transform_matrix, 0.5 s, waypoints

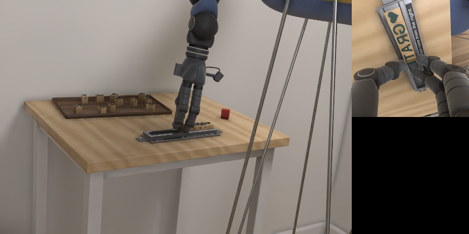R 499 -255 838, 4 18 -98, -66 74 11, 14, tips 0 -20 176, 15 20 178, -15 13 176. Base. Camera -189 944 1273, 49 -82 -29, -84 -53 9
matrix: -0.751 -0.659 0.043 0.499 -0.643 0.744 0.184 -0.255 -0.153 0.110 -0.982 0.838; gripper: 0.014; thumb: 0.000 -0.020 0.176; index: 0.015 0.020 0.178; middle: -0.015 0.013 0.176
base: 0.000 0.000 0.000

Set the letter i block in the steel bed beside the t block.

matrix: -0.750 -0.659 0.044 0.499 -0.643 0.744 0.183 -0.255 -0.154 0.109 -0.982 0.838; gripper: 0.024; thumb: 0.000 -0.024 0.176; index: 0.015 0.025 0.179; middle: -0.015 0.020 0.177
